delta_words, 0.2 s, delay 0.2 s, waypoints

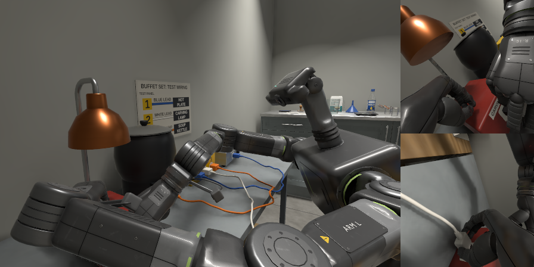R -146 330 469, -45 86 23, -45 0 -89, 24, tips 15 27 124, 24 66 125, 5 66 125, -10 43 56, -22 42 51. L -233 270 460, -12 87 48, 20 50 -84, 0, tips 16 -44 122, 25 -51 126, 6 -50 125, -10 -42 60, -22 -40 54. Base. Camera 379, 0 17 98, 100 2 0

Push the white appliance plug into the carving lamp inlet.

R left 6 away 5 cw 1 close 14t502536485i497481493m500482492r501499501l500500500 L left 1 down 1 away 1 tipaway 0 open 1t500500499i499502500m499500500r500500499l501500499 B500500499
